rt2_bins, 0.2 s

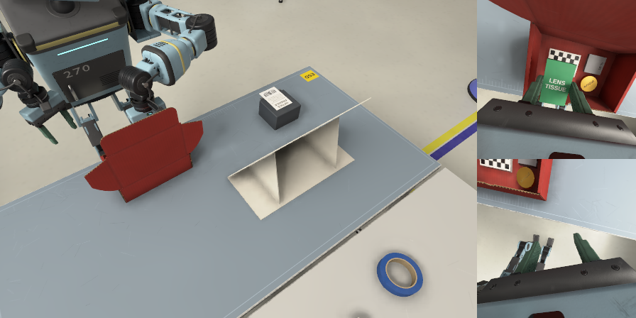R 382 -181 154, 18 9 -98, 43 -90 0, 65. L 529 62 120, 15 0 -99, 1 -100 0, 50. Base. Camera 1236 -95 879, -50 34 -80, 56 83 0

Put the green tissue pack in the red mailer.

0 128 128 128 128 128 128 104 131 128 121 128 128 128 162 128 128 128
